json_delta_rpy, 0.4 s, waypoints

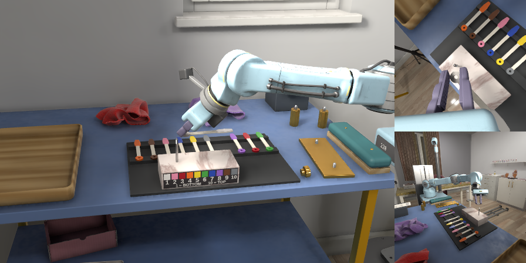R 825 139 142, 55 -36 -76, -55 -84 0, 18. Camera 960 1059 547, -16 -90 -41, -99 17 1

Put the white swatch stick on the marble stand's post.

{"arm": {"position": {"x": 16.4, "y": -10.7, "z": -1.9}, "rotation": {"roll": -1.2, "pitch": -4.9, "yaw": -1.9}, "grip": 0.18}}
